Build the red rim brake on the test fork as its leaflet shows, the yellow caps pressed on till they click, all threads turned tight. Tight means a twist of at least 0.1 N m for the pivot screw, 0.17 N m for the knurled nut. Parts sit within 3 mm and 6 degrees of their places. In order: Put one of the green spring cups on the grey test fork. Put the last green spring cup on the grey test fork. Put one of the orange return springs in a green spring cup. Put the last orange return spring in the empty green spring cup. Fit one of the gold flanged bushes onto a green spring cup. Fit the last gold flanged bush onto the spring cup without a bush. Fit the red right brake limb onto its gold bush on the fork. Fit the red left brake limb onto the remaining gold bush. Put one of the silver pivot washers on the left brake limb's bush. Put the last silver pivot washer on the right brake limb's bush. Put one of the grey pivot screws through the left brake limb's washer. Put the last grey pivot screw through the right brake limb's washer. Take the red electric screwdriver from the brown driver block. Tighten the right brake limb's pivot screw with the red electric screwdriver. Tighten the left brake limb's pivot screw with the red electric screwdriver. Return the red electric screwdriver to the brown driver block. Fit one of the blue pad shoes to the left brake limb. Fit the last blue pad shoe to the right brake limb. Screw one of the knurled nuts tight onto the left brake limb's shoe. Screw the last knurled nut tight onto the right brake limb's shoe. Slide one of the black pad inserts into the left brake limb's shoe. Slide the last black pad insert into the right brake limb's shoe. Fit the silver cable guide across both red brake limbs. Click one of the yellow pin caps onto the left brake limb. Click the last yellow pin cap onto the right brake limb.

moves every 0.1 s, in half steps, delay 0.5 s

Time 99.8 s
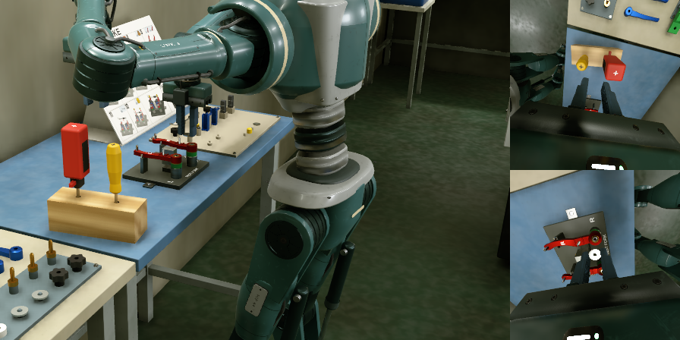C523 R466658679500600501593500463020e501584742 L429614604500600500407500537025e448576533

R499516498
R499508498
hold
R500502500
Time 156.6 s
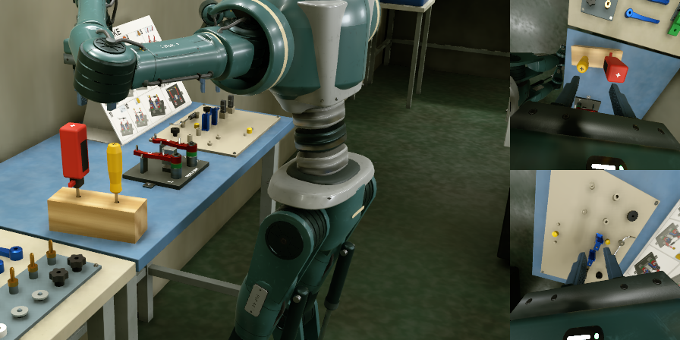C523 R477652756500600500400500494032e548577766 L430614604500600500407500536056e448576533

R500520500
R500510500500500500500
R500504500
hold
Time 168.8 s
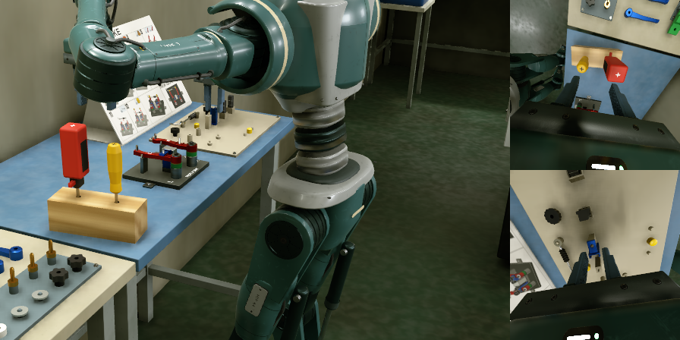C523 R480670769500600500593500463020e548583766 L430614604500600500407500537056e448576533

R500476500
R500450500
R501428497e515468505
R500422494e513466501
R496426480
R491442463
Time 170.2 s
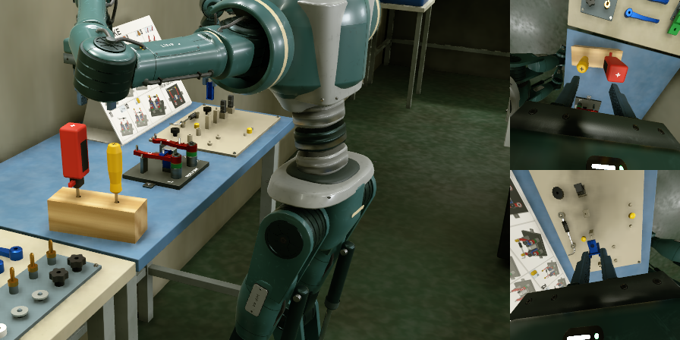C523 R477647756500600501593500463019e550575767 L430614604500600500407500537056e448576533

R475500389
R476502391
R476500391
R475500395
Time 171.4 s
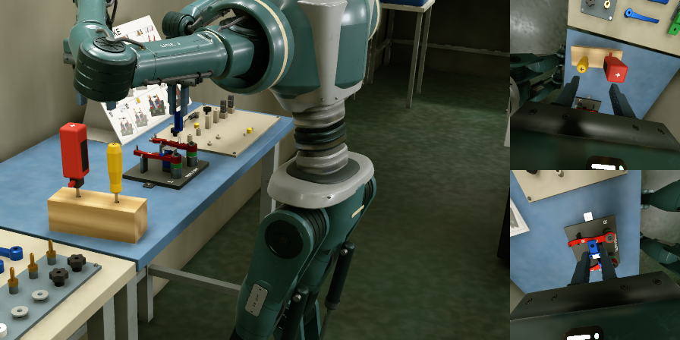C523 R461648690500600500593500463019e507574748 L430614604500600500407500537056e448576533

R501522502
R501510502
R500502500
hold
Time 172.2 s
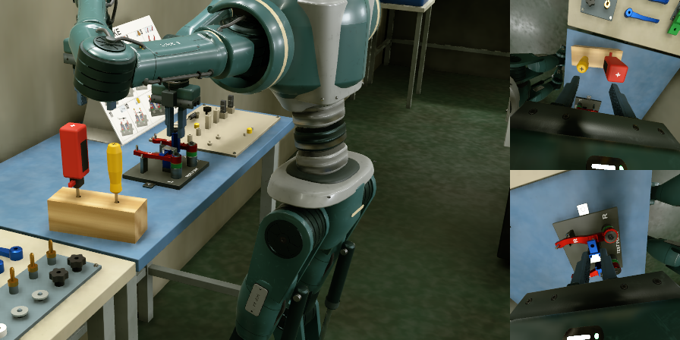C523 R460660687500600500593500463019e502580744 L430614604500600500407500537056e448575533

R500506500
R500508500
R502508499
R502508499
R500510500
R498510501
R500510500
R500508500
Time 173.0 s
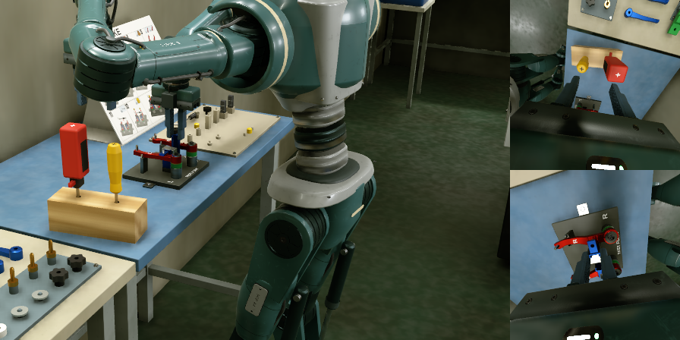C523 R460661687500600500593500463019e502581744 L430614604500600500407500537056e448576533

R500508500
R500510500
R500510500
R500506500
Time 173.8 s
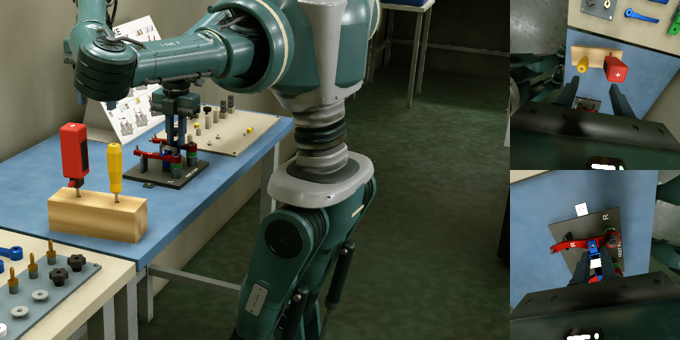C523 R460666687500600500593500463019e502583743 L430614604500600500407500537056e448576533

R500500500500500500509
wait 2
R500490500
R501472502
R500462511
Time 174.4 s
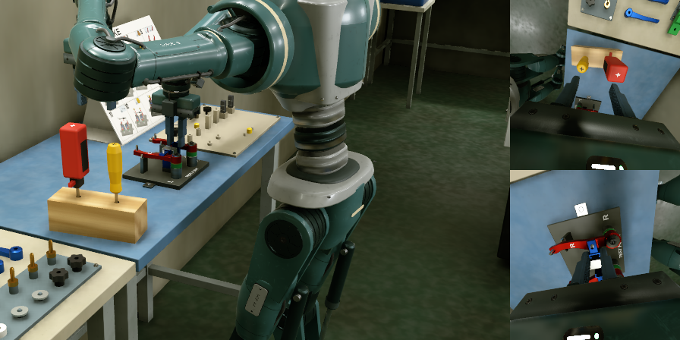C523 R460666687500600500593500463026e502584743 L430614604500600500407500537056e448575533

R497464523
R495476539500500500508
R493490555
R492498575
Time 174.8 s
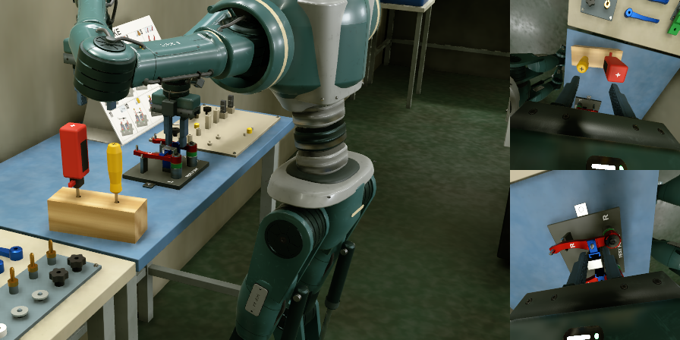C523 R460665687500600500593500463028e502583743 L430614604500600500407500537056e448576533

R489500593
R488500605
R489500607
R489500607
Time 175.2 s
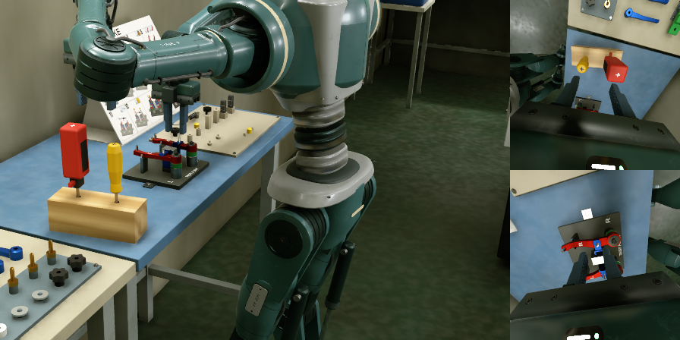C523 R460658692500600500593500463028e505579746 L430614604500600500407500537056e448575533

R489502602
R489508593500500500500
R492520579e512504508
R493536560e503514501
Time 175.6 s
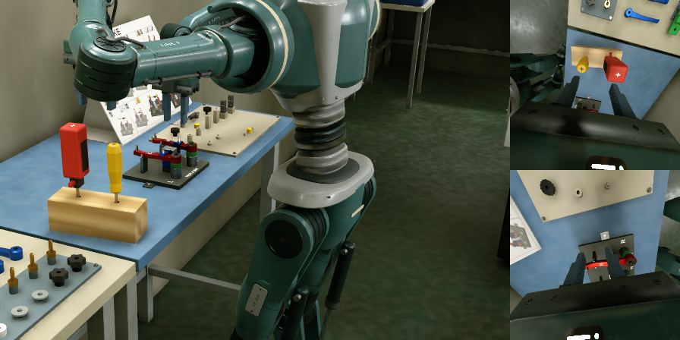C523 R458658711500600500593500463036e514579754 L430614604500600500407500537056e448576533

R494550542500500500500e499526498
R497554523
R498544510
R499528503
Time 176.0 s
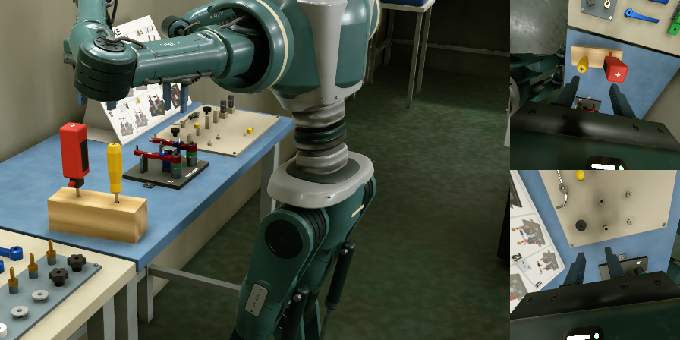C523 R456659733500600500593500463036e522580758 L430614604500600500407500537056e448576533

R500514500
hold
R500502500
hold
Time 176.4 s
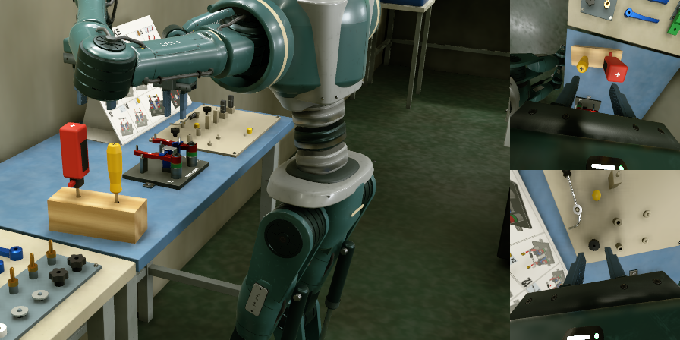C523 R455668743500600499593499463036e522584758 L430614604500600500407500537056e448575533

hold
hold
hold
R499512498
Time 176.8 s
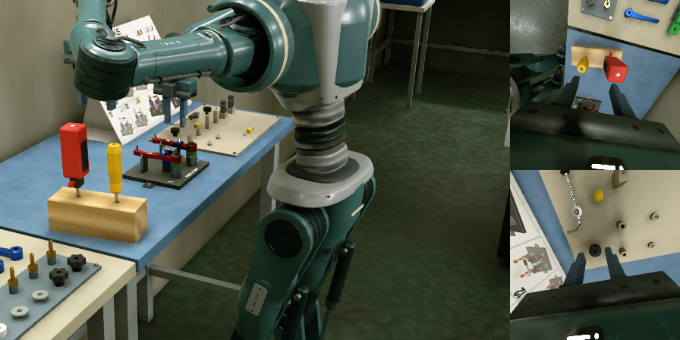C523 R455672743500600500593500463036e521586758 L430614604500600500407500537056e448575533

R499522498
R500526500
R501518502
R503510501
R500504500
hold
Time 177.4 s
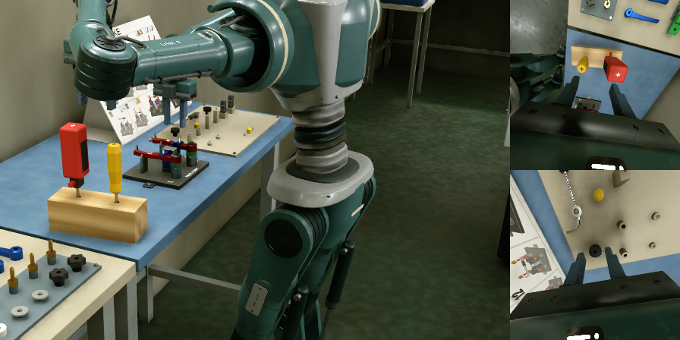C523 R455675743500600500593500463036e521588757 L430614604500600500407500537056e448575533

R500500500500500500464
hold
hold
hold
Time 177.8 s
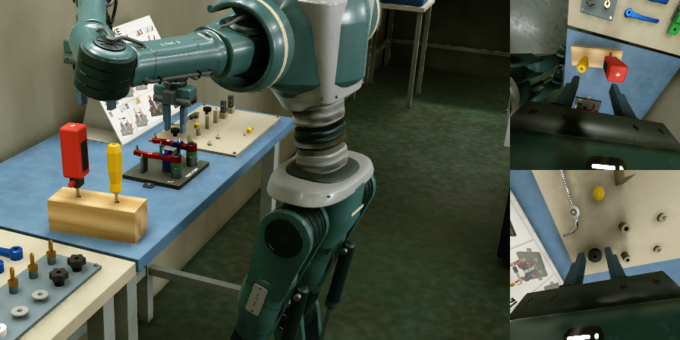C523 R455677743500600500593500463036e520589757 L430614604500600500407500537056e448575533

hold
hold
hold
hold
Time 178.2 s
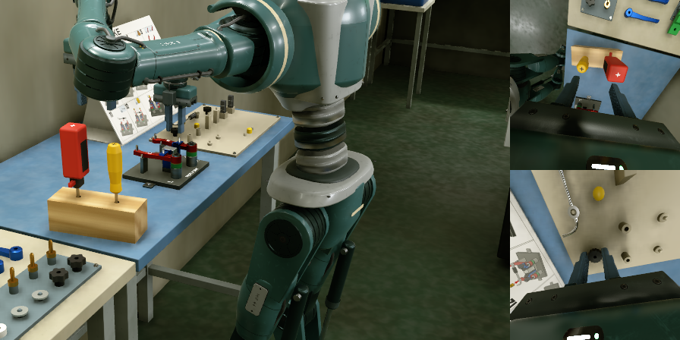C523 R455677743500600500593500463024e520589757 L430614604500600500407500537056e448575533

R500478500
R500454500
R500432496500496500500
R500424489500490500500
R500426474500474500500
R500438454500456500500
R500460439500438500500e485472491
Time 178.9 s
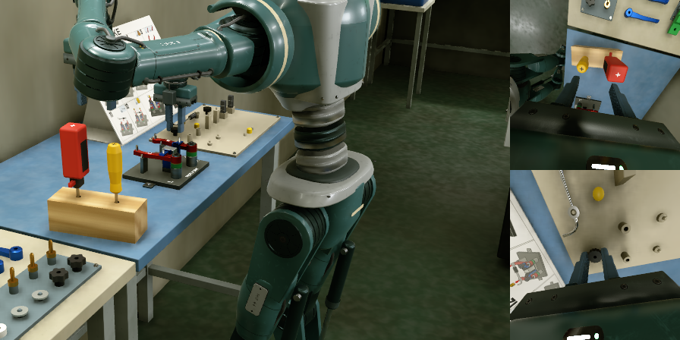C523 R455674743500600500593500463023e522587758 L430614604500600500407500537056e448575533

R500480428500428500500
R499492416500418500500
R500496407500408500500
R501500404500404500500
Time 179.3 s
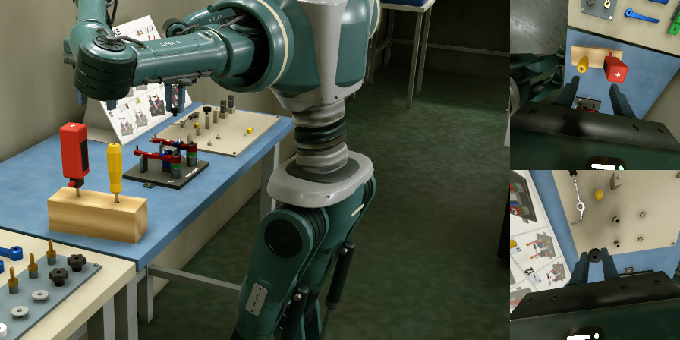C523 R455661740500600500596500472023e523581759 L430614604500600500407500537056e448575533

R500500402500402500500
R500500402500402500500
R500500402498402501500
R501500400498402501500e451498456
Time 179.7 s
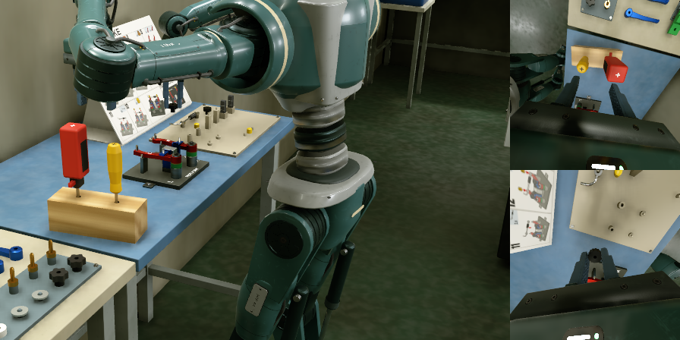C523 R454655725499600500597501524023e519577757 L430614604500600500407500537056e448576533

R500502402500402500500
R500500407500408500500
R499500416500416500500
R501502436500434500500
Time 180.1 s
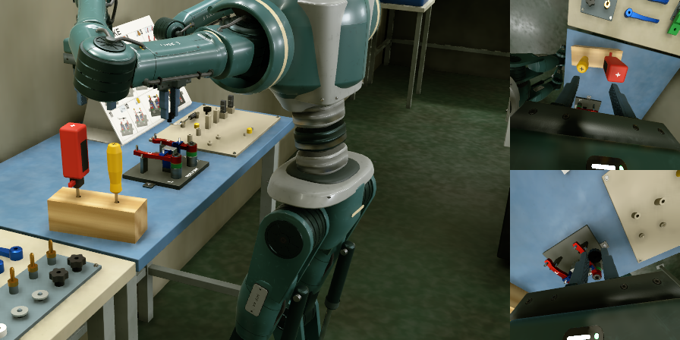C523 R454655701500600500549500587023e507578748 L430614604500600500407500537056e448576533

R501504456500454500500
R498510475498474501500
R498514490498490501500
R499512498500498500500
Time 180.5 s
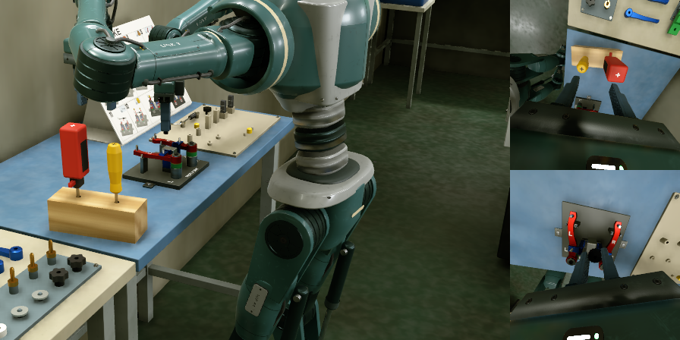C523 R454655683500600499488501599023e498578740 L430614604500600500407500537056e448576533

R502508499
R502504499500500500500
hold
hold
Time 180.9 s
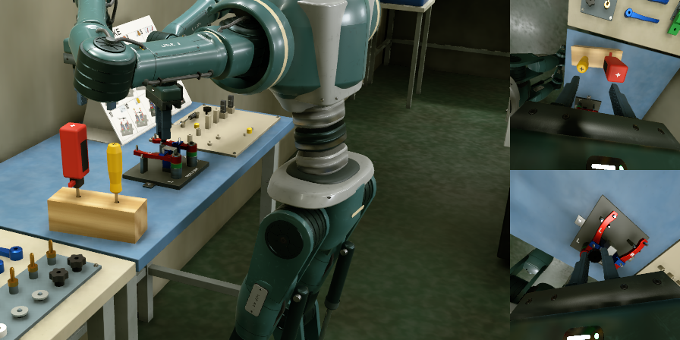C523 R454656672500600499452501588023e493580733 L430614604500600500407500537056e448576533

hold
hold
R500502500
R501504502502498499500
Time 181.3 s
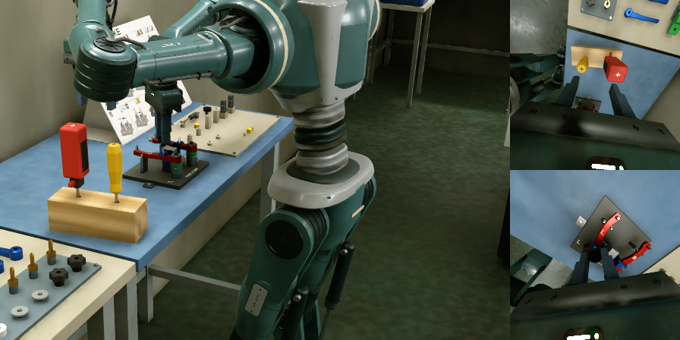C523 R454658672500600499451501587023e493581732 L430614604500600500407500537056e448576533

R501506502
R500508500
R500510500
R500510500
R500510500
R500514500
R498500501
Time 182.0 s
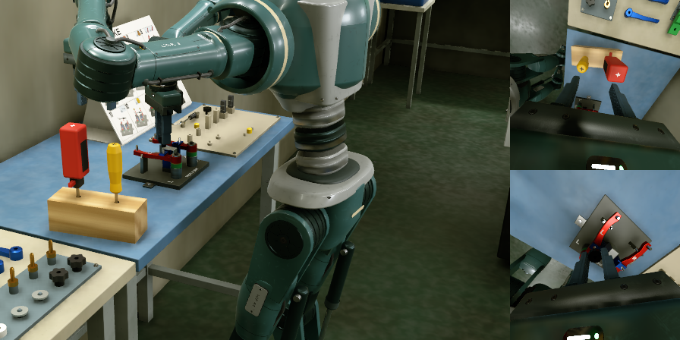C523 R454659672501600500451500587023e493581732 L430614604500600500407500537056e448576533

R500500500
hold
hold
hold
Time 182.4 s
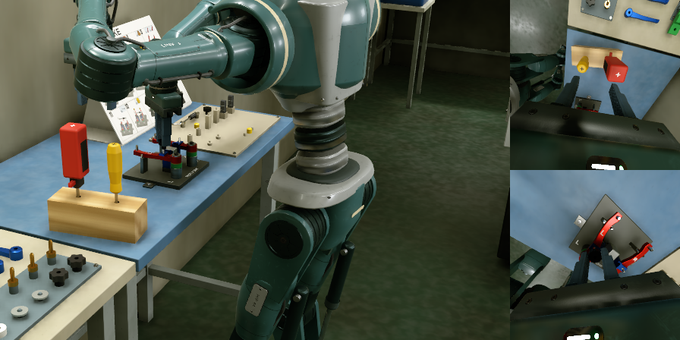C523 R454660672500600500451500587023e493582732 L430614604499600500407500537056e448576533

hold
hold
R500496500
R500494500
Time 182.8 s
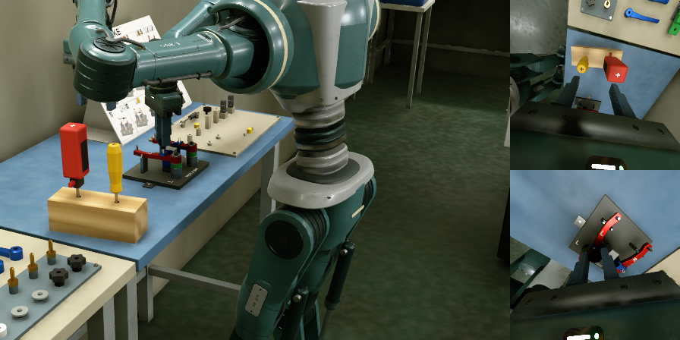C523 R454660672501600500451500587023e493581732 L430614604500600500407500537056e448576533

R500492500
R500494500
R500496500
hold
hold
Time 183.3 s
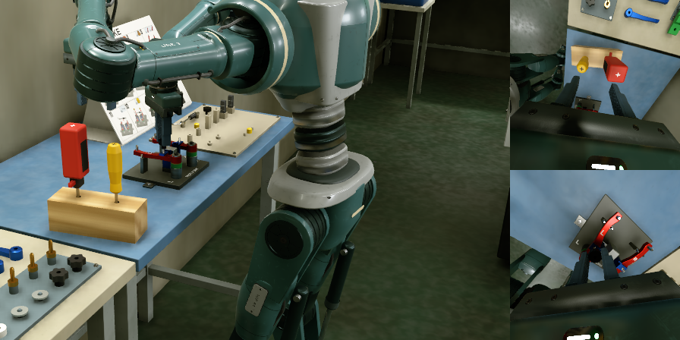C523 R454659672501600500451500587023e493581732 L430614604500600500407500537056e448576533

hold
hold
R500502500
hold
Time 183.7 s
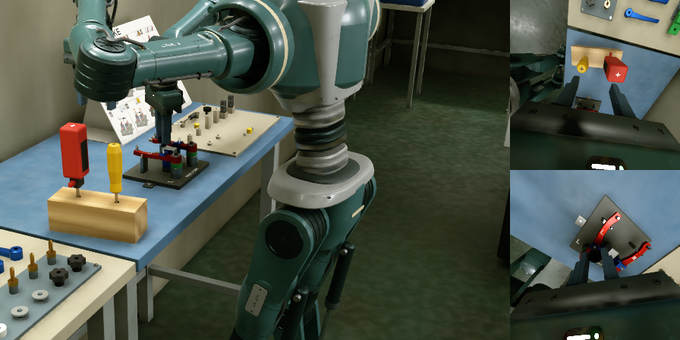C523 R454658672501600500451500587023e493581732 L430614604500600500407500537056e448576533

R502506499
R502508499
R499510498
R497510499
R500510500
R500514500
R500516500
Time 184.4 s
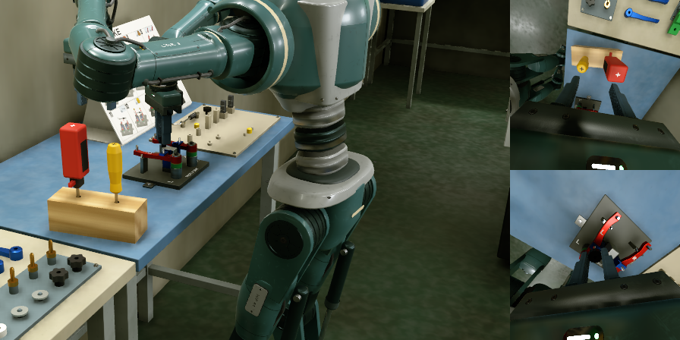C523 R454659672501600500451500587023e493581732 L430614604500600500407500537056e448576533

R498500501
R500500500500500500500
hold
hold
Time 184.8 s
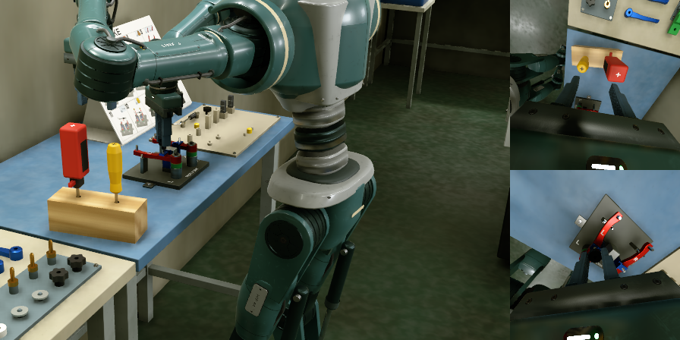C523 R454660672500600500451500587023e493582732 L430614604499600500407500537056e448576533

R500500500
hold
hold
R500496500
R500492500
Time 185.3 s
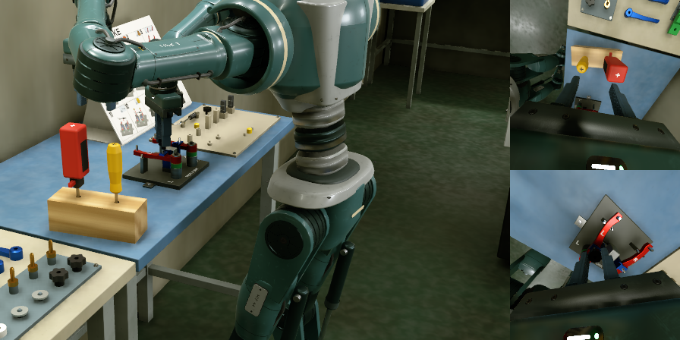C523 R454660672500600500451500587023e493582732 L430614604500600500407500537056e448576533

R500492500
R500494500
hold
hold
